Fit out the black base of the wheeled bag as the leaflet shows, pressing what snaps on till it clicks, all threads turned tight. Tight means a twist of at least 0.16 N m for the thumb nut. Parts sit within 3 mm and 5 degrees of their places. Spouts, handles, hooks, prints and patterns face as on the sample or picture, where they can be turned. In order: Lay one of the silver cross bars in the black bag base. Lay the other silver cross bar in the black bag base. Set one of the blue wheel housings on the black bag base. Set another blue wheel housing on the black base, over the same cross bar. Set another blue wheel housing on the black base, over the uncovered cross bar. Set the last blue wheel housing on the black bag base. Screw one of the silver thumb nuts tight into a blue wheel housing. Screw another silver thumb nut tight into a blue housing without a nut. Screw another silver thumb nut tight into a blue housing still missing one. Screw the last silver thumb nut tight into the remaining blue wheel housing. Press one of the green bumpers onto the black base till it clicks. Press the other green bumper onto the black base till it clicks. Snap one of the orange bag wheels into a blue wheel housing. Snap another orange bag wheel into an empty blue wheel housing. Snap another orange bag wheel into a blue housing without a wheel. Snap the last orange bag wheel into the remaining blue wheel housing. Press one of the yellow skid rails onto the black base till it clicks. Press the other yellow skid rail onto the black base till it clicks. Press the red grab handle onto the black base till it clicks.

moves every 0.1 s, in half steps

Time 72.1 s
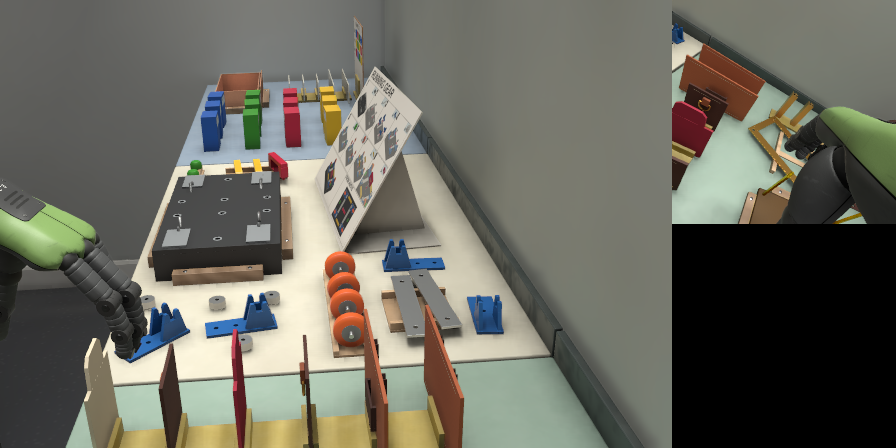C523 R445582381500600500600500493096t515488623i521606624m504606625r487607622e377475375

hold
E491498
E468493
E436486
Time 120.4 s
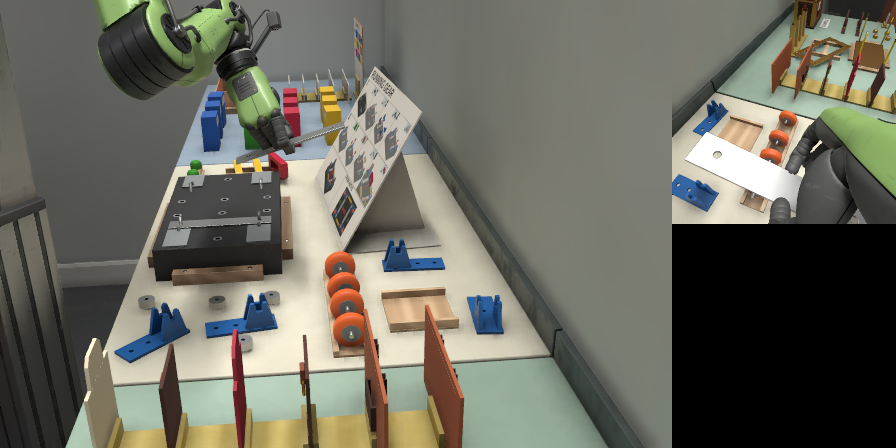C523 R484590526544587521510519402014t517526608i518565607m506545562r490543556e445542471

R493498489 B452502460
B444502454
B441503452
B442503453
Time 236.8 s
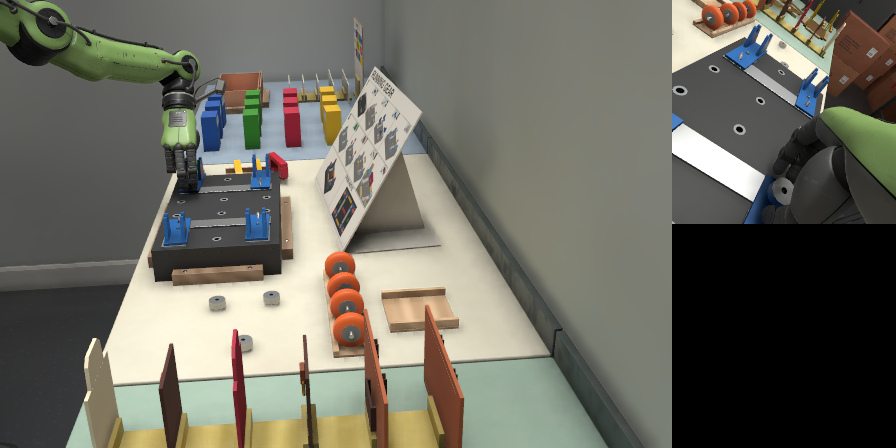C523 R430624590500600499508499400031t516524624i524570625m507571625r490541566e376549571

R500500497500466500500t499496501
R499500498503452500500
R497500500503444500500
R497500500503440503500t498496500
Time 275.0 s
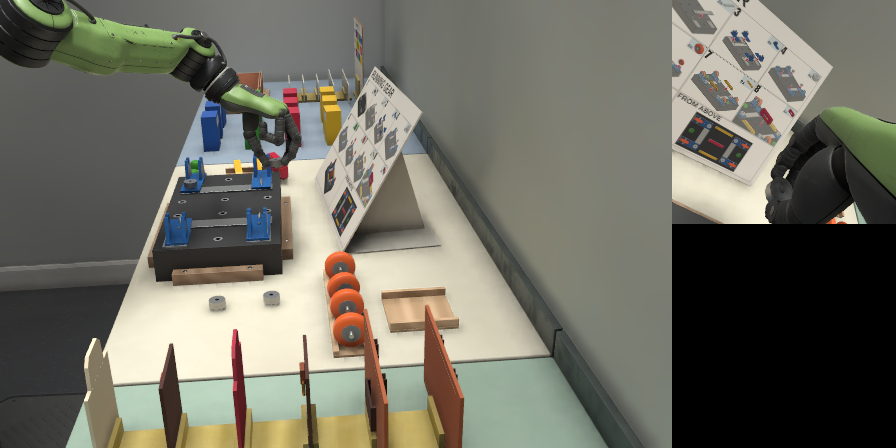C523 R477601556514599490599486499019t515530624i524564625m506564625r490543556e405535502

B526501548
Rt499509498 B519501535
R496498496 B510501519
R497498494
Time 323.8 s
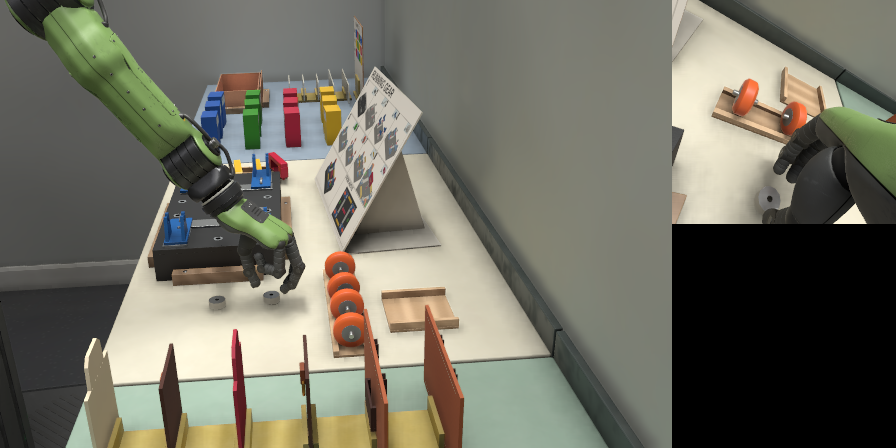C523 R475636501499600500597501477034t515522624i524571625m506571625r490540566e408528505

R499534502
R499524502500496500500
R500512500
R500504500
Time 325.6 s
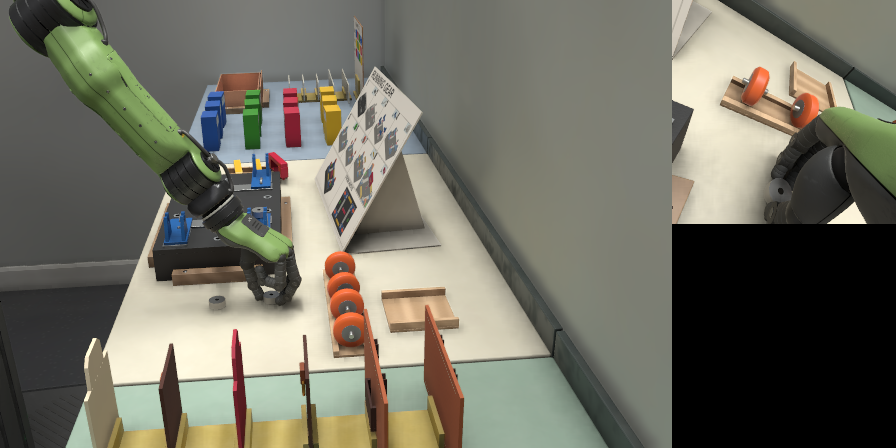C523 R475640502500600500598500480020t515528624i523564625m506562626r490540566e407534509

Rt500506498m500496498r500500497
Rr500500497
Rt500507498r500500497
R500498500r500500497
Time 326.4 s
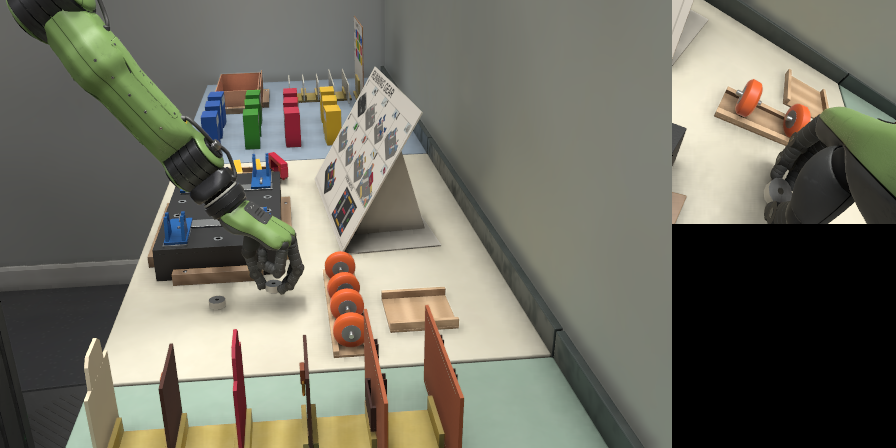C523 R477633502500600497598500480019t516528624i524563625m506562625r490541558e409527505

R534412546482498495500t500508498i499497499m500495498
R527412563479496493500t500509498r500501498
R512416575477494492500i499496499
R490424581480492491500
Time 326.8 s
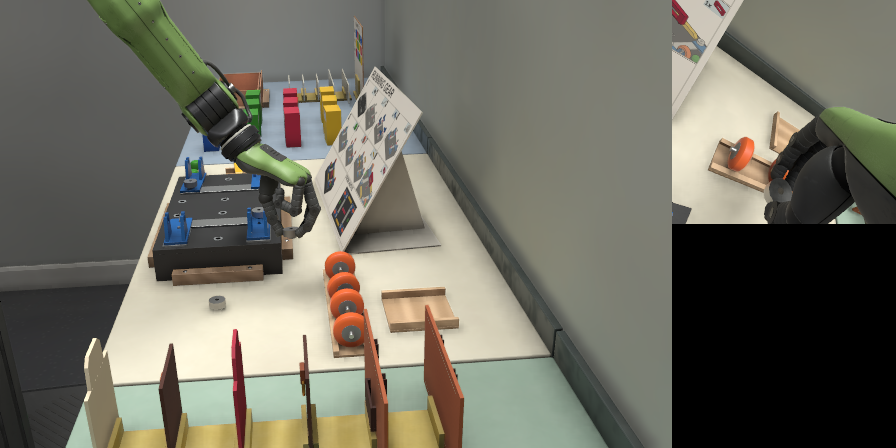C523 R484615514505598482598492483019t516528624i524563625m507562625r490543556e422509503

R470432581481492492500
R458442573483492493500
R460458553488492496500
R470474534492494498500
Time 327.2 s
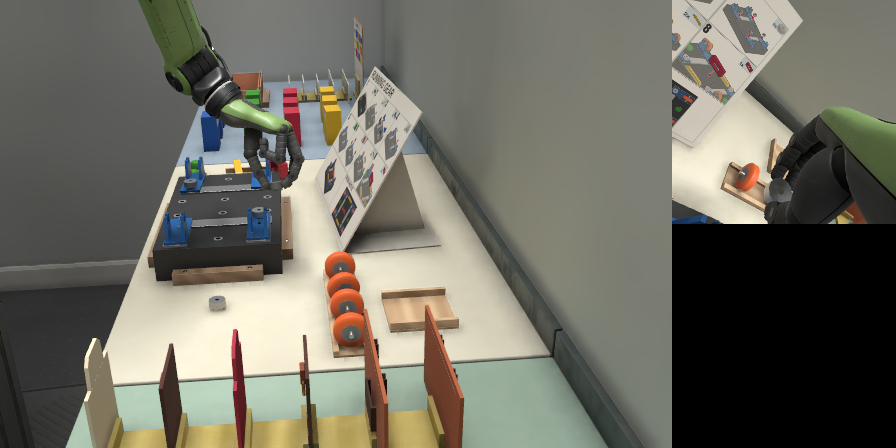C523 R477602529512595472598485490019t515528624i524563625m507562625r490543556e434496510

R485490515
R495498502
hold
hold
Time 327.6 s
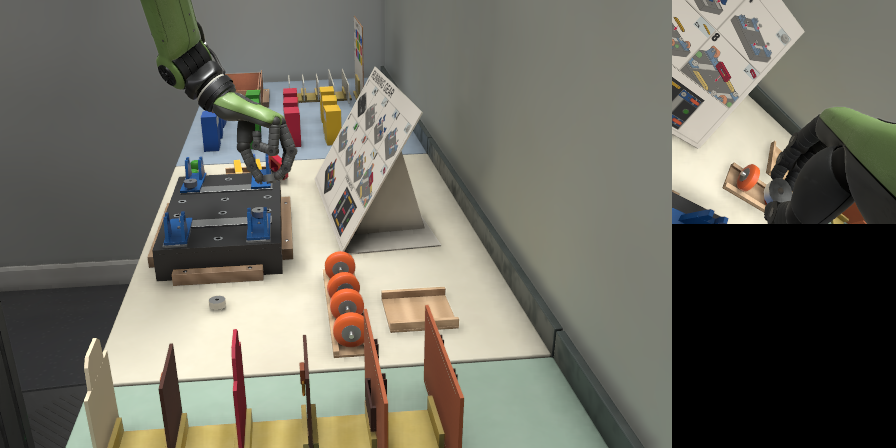C523 R475601530513595470598484492019t515528624i524563625m507562625r490543556e435495511

B500500501
B500500510
B500500527
R501500503 B499500546
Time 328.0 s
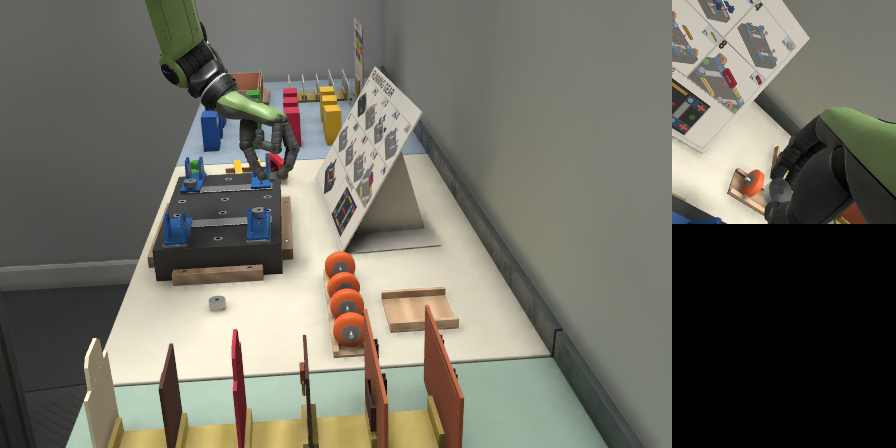C523 R477601535513595471599484495019t515528624i524563625m507562625r490543556e437495514

R500500507 B499500558
B500500562
B500500558
B499500547
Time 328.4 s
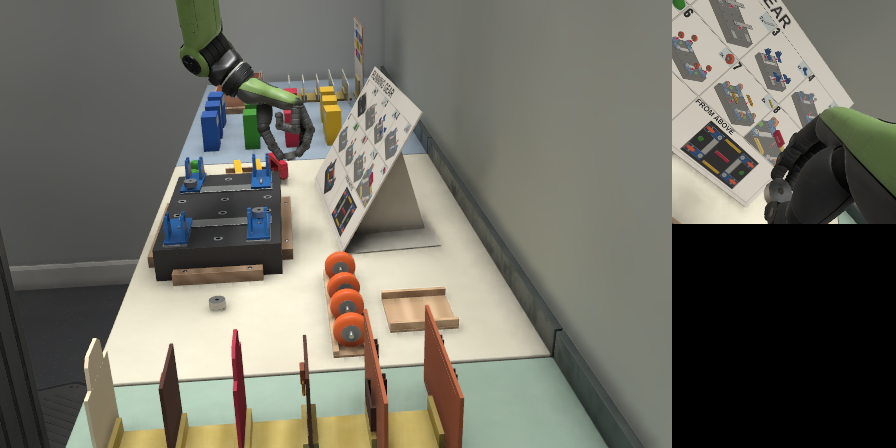C523 R481601560518595473598484510019t515528624i524563625m507562625r490543556e446496534

B499500531
R498498496
R500498494
hold
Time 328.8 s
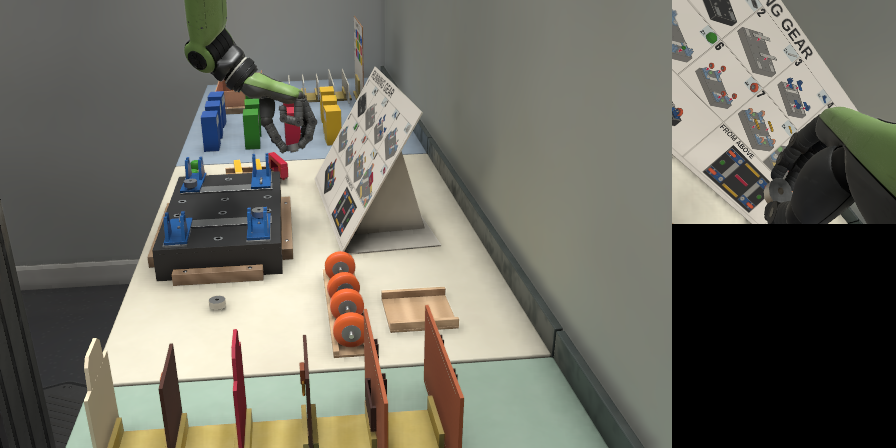C523 R482601571520595474597484518019t515528624i524563625m507562625r490543556e448495541

hold
hold
hold
R492508506500496506500
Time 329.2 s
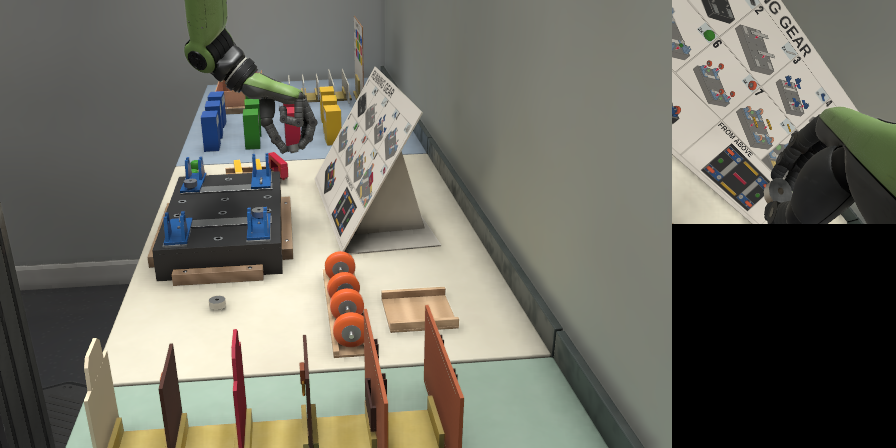C523 R482601570520595474597484518019t515528624i524563625m507562625r490543556e449495541

R483518515502490513500
R470532529508482521500
R457542545511474527500
R451544558515468528500
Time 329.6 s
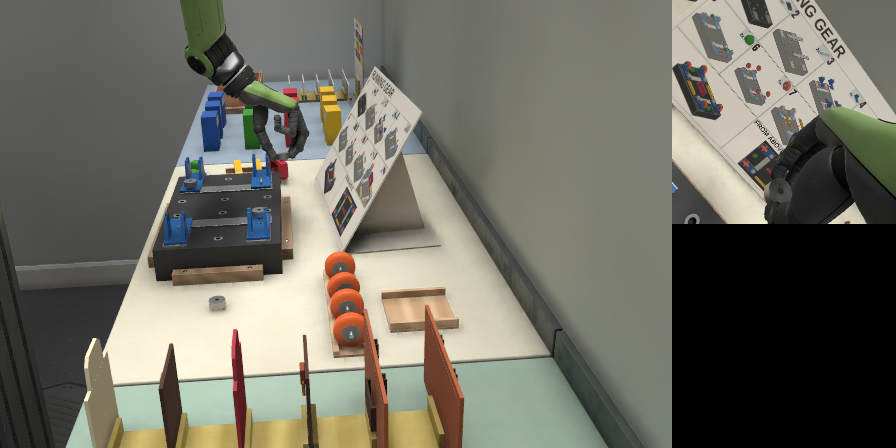C523 R476607576509598480596497529019t515528624i524563625m507562625r490543556e444500535

R448540566519464524500
R454536569519464518500
R461536562520468511500
R476532540516480507500
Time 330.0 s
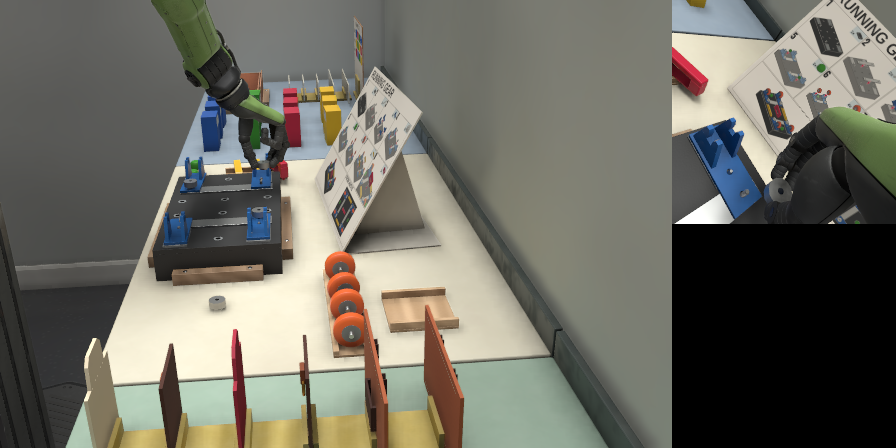C523 R466615589499600493586504550019t515528624i524563625m507562625r490543556e435514529

R491528516507492501500
R499516504503498500500
hold
hold
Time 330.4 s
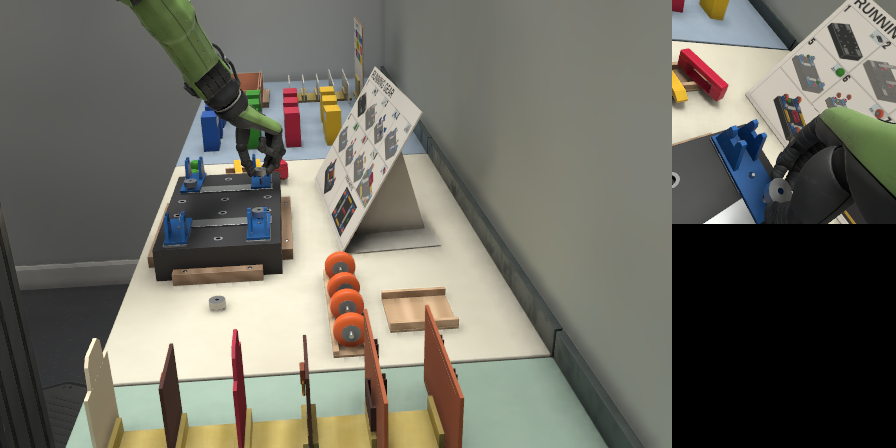C523 R464619592498600498583503556019t515528624i524563625m507562625r490543556e430520528

R501500499
hold
R500502500
R500504500
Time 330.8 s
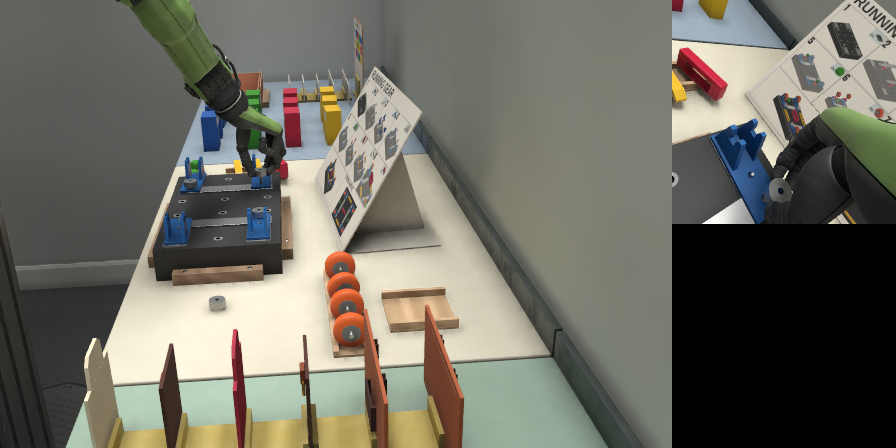C523 R464620592498600498583503556019t515528624i524563625m507562625r490543556e430520528

R501506501503500500500
R500506503
R499508501
R500512500
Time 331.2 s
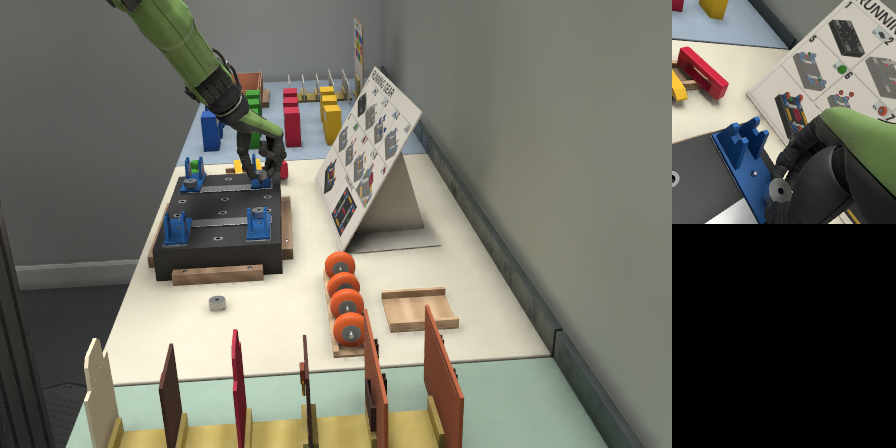C523 R464622592498600499583502556019t515528624i524563625m507562625r490543556e428522528

R500512500
R500512500t499509498i500497499m499494498
R500508500t499507498i500498499m499495498
R500504500500500500500i500499500m500496499
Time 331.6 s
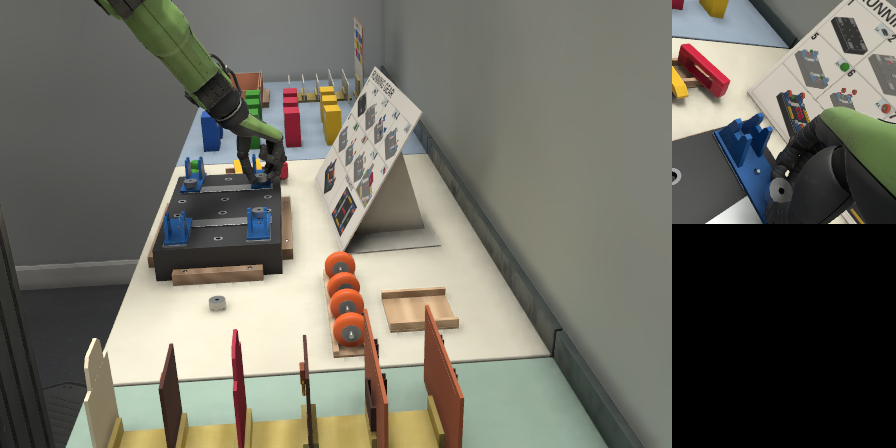C523 R464623592499600500583501556019t515528624i524563625m506561625r490543556e426525528

Rt499508498i500498500m500496499
Rt499509498
R500504497500502500500t500510498
R501504499499514501500
R500504500497530500500i499497499
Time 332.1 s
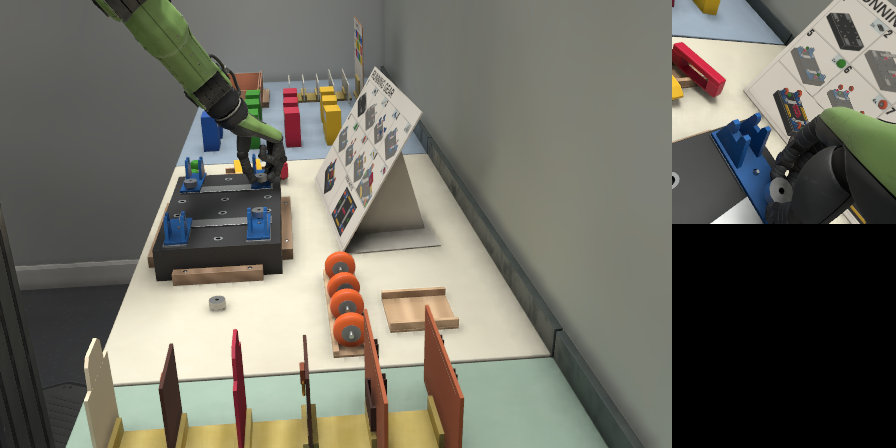C523 R464623592498600499586502550018t515528624i524562625m506561625r490543556e426525528

R500504500497548500500t500509498m500495498
R501504499499562501500
R501504499500568500500
R501502499499570499500
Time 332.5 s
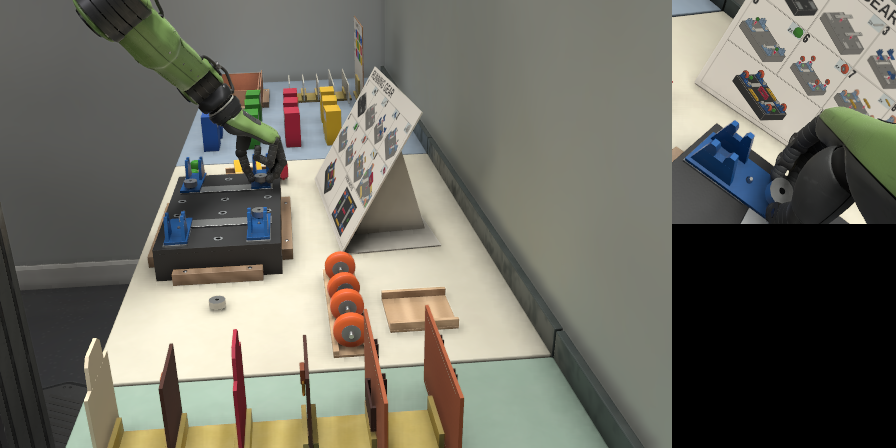C523 R464623592498600500600502508018t514528624i524562625m506561625r490543556e422533530

R500502497499570499500
R500504497500568497500
R501502499500556497500
R500502500499542499500
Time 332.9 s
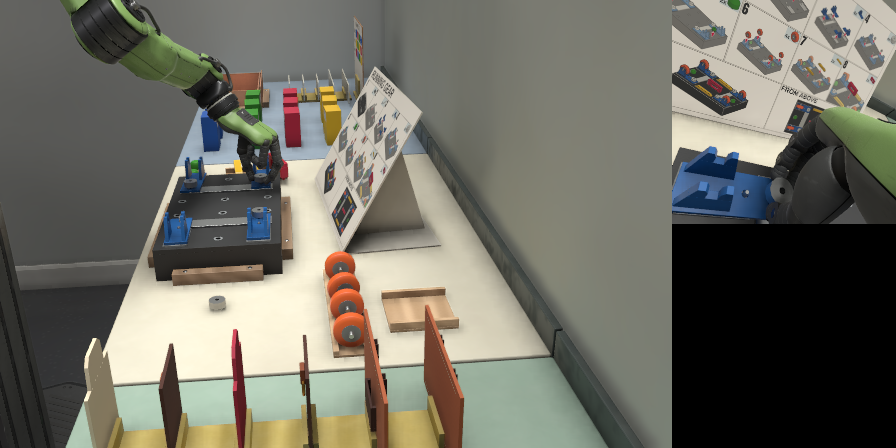C523 R464623592500600500594500465018t514529624i524562625m506562625r490543556e417542537

R499502499499522499500
R501502499500508500500
Rt502509498
hold
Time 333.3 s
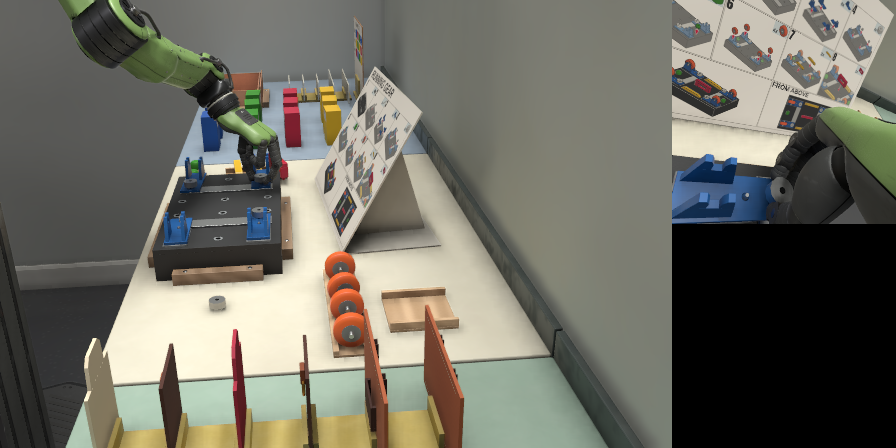C523 R464623592501600500591499459018t514529624i524562625m506562625r490543556e417544539

Rt502507499i500498500m500496499
Rt500502500i500499500m500499500
Rt499499500i500501500m500501500
Rt499498500i500502500m500502500
Rt500497500i500504500m500503500
Rt500496500i500504500m500504500
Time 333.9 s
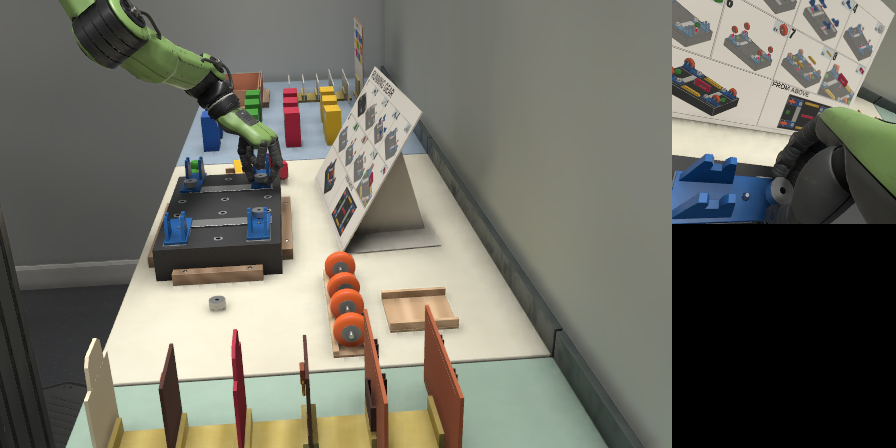C523 R464624592500600500591499459024t514526624i524565625m506564625r490543556e416544540

Rt501494500i500507500m500508500r500498504
Rt501497500r500499505
Rr500500506
Rr500499506
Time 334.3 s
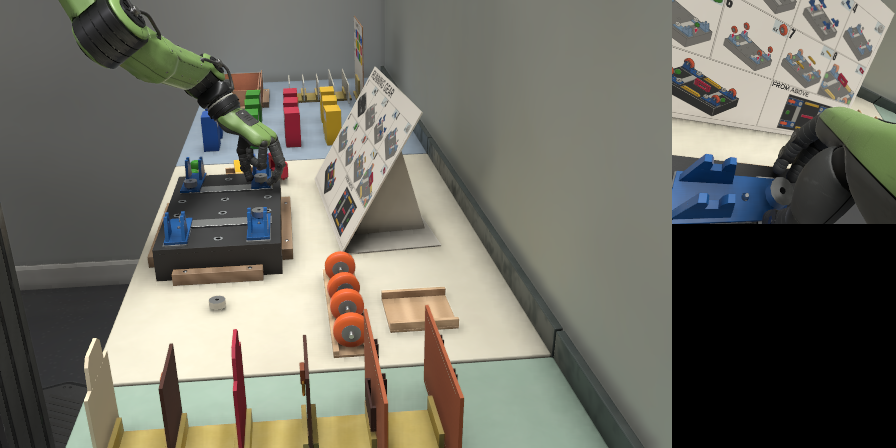C523 R464624592500600500591499459035t515521624i524572625m506572625r490542561e416544540

hold
Rr500499503
hold
R506498497499500499500
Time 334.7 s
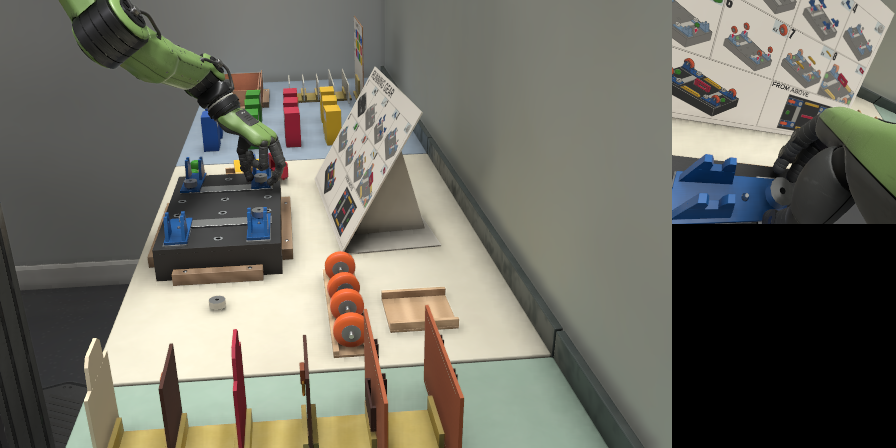C523 R464624592501600500591499459035t515521624i524572625m506572625r490540566e416544540

R514496497500500497500
R521496504500498497500
R524498509500496497500
R528498508500496497500
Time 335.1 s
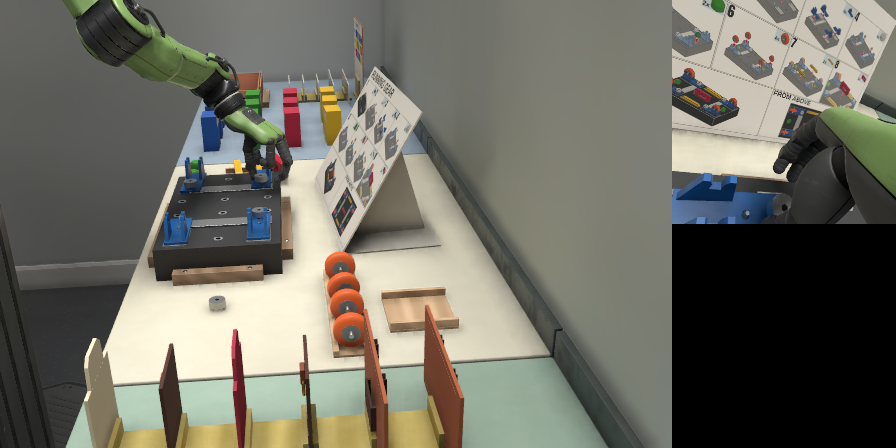C523 R468623593502600500592498461041t514515625i524572625m506572625r490540566e418544541

R531498502497496497500t502506499
R527498492497496497500t501509499
R521500484498496496500t500509499
R512500476500496497500t498507499
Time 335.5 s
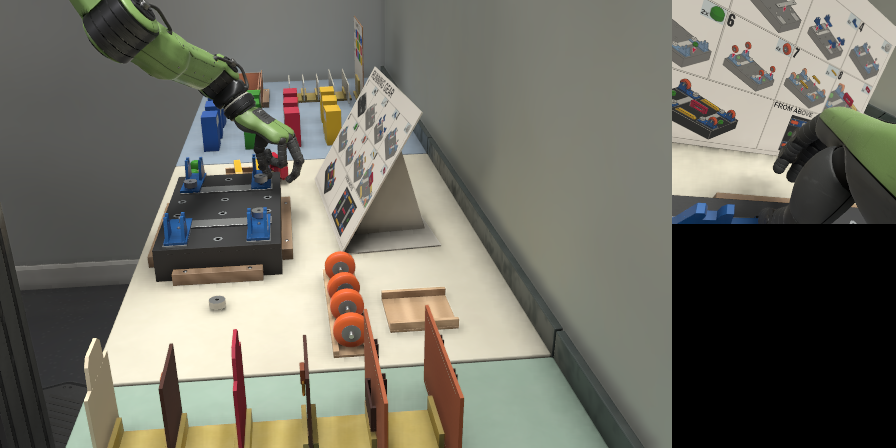C523 R474623592505600499593495463034t518522624i524572625m506572625r490540566e420543541

R502498472500496497500
R491500472500496500500t495502500
R482500478499494501500t494498500
R478500485500494503500t495495501
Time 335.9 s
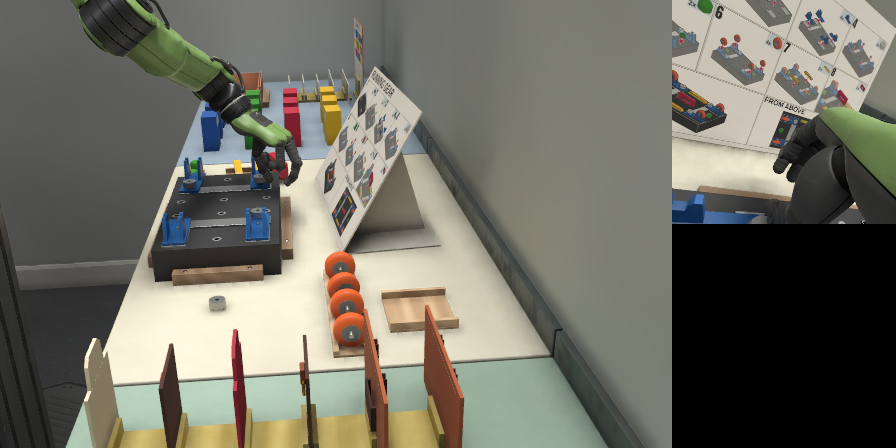C523 R472623587505600499594495466027t516530623i524572625m506572625r490540566e421539537

R476500494500496503500t496492501
R476500508502496504500t498490502
R478500518502496504500t500489502
R487500526500496503500t502490501
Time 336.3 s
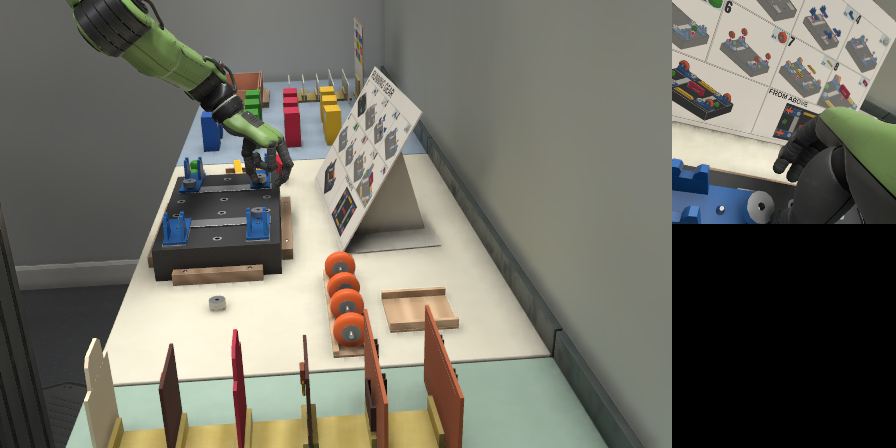C523 R467623588502600499595498469035t509522624i524572625m506572625r490540566e419539535

R495500528500496503500t504493501
R505500530501494501500t506496501
R513500527t507501500
R520500516499496499500t506504500
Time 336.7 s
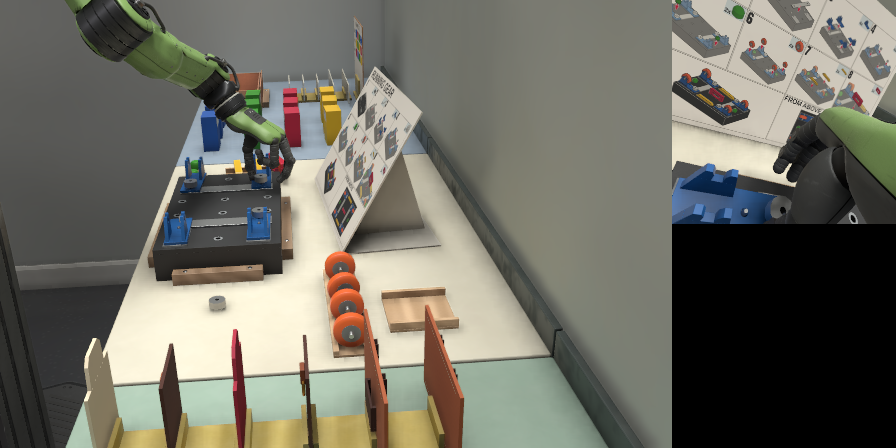C523 R469623594502600500596498472044t514513625i524572625m506572625r490540566e419542538

R526500508499496499500t505507500
R527500495500496497500t503508499
R522498488500496497500t500509499
R515498478500496497500t498508499
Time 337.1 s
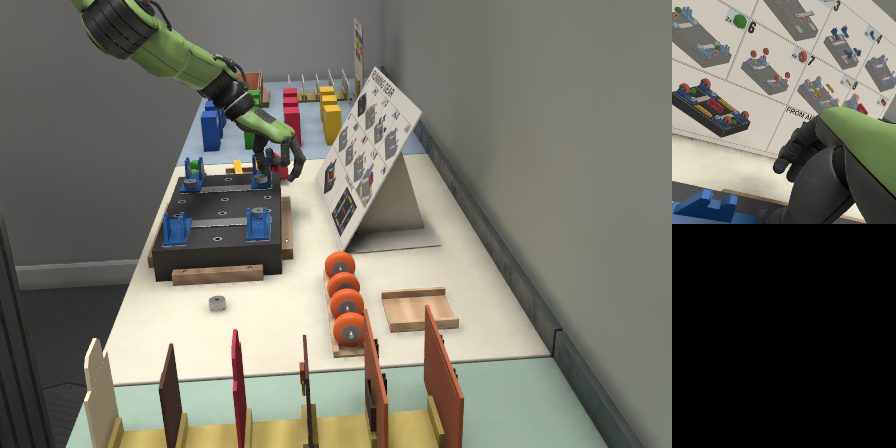C523 R474623593504600499597496475036t520521624i524572625m506572625r490540566e421541539

R505500474499496499500t496506499
R495500470500496500500t495503500
R487500473500494500500t494500500
R480500481500494503500t494497501
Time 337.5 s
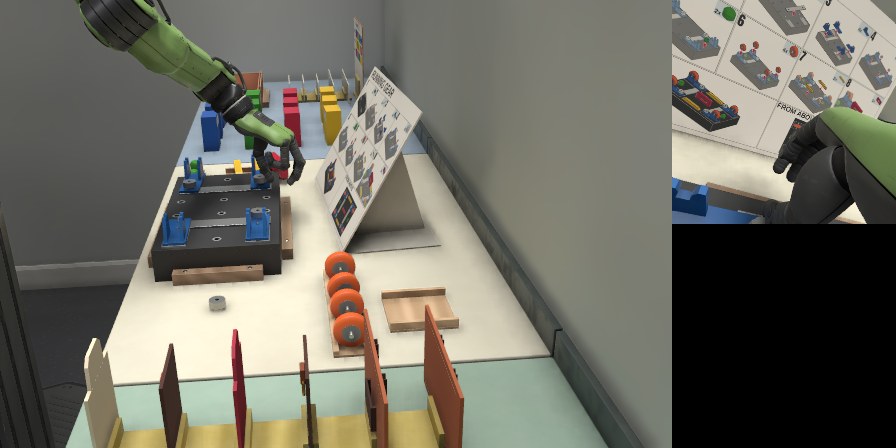C523 R473623588504600499598496479028t517529623i524572625m506572625r490540566e422537535

R474502492500496503500t495493501
R473500505500496503500t496491501
R476500516500496503500t499489501
R482500525500496503500t501490501
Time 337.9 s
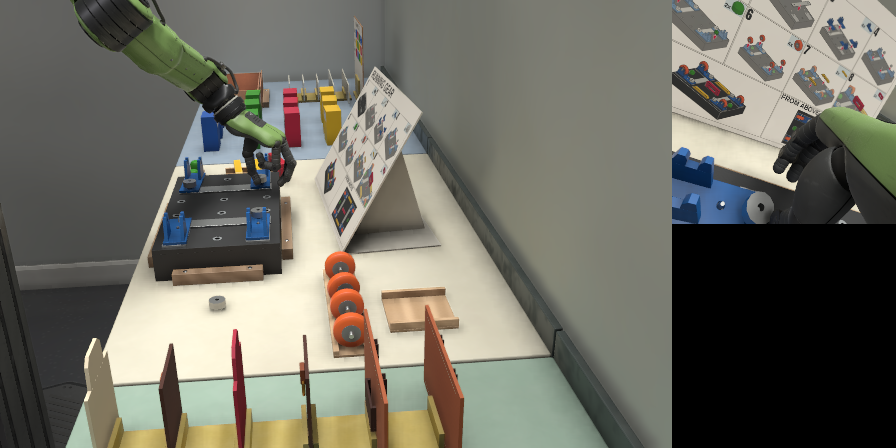C523 R468623589501600499598498481035t509522624i524572625m506572625r490540566e421537534

R489500529500496503500t503493501
R501500531501496501500t506496501
R512500528501496499500t508500501
R519500521501496499500t508504501
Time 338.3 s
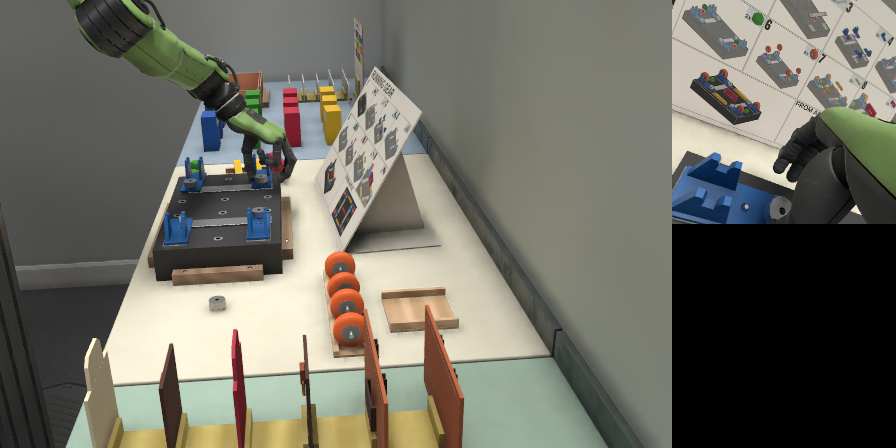C523 R469623594501600500599499485045t514512625i524572625m506572625r490540566e420540536

R523500511500496497500t506507500
R525500499500496497500t503509499
R524498489500496497500t500509499
R518498481500496497500t498509499
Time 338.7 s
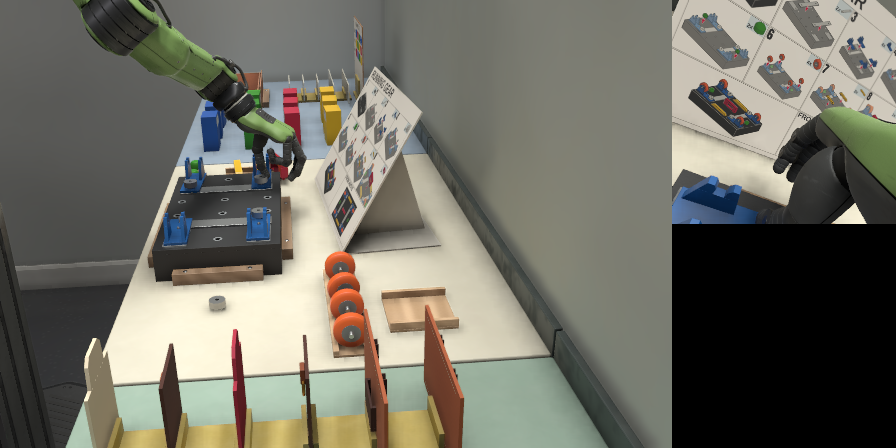C523 R473623595503600500599497487038t520519625i524572625m506572625r490540566e421539538

R509500476499494499500t496506499
R498500473t495503500
R489500473500496500500t494500500
R483500481500496503500t494497500
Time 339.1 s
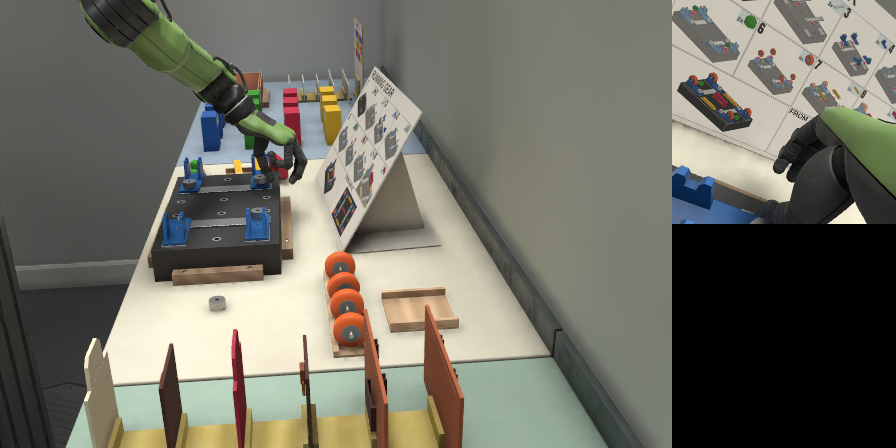C523 R473623589503600500600497491028t517529623i524572625m506572625r490540566e423535534

R476502488500494503500t495494501
R473500502502494504500t497491501
R473500511500496503500t499489502
R479500522500496503500t501490501
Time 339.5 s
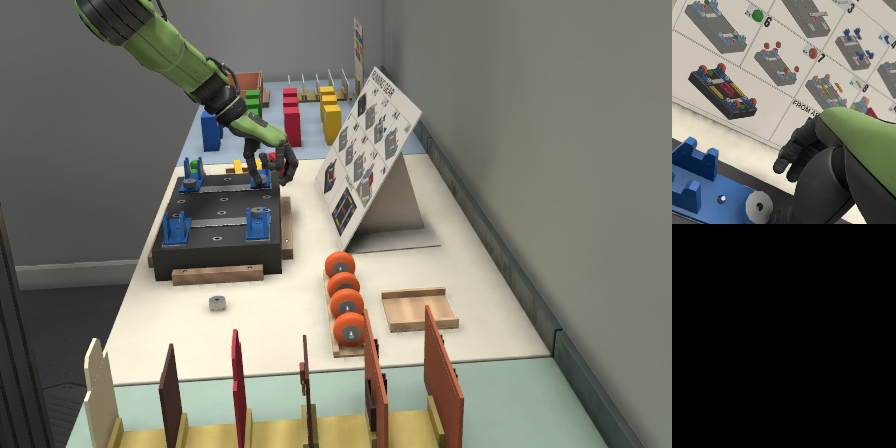C523 R469624589501600499600499494034t510523624i524572625m506572625r490540566e422534532

R487500529500496503500t503492501
R497500533501496501500t506496501
R506500531500496500500t508500501
R516500524501496499500t507504500
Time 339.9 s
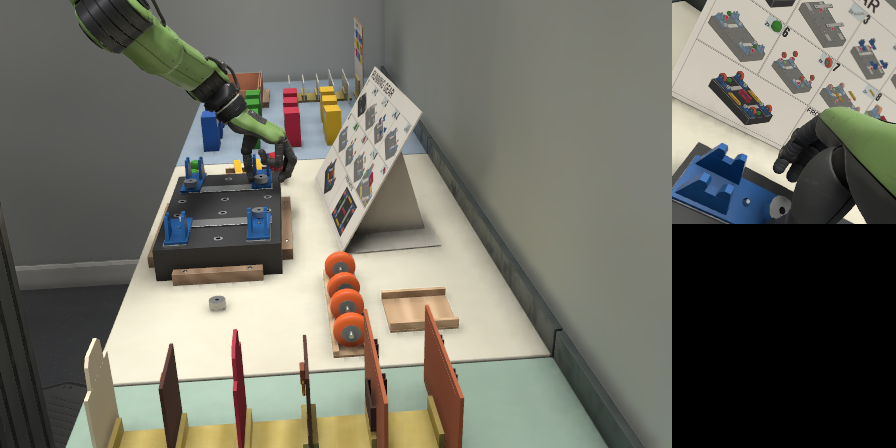C523 R468624595500600499600500497044t514513625i524572625m506572625r490540566e420538535

R522500515500496497500t505507500
R526498502500496497500t503509499
R524498492500496497500t501510499
R519498483500496497500t498509499
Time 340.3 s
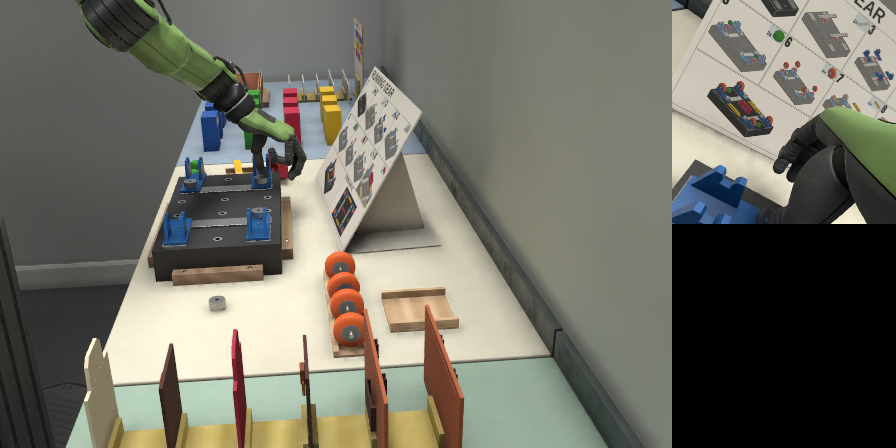C523 R473623595502600500600498500036t520521624i524572625m506572625r490540566e422538536

R512500478501496499500t496506499
R505500472500496500500
R495500470499494501500t494500500
R484500476500494503500t494497500
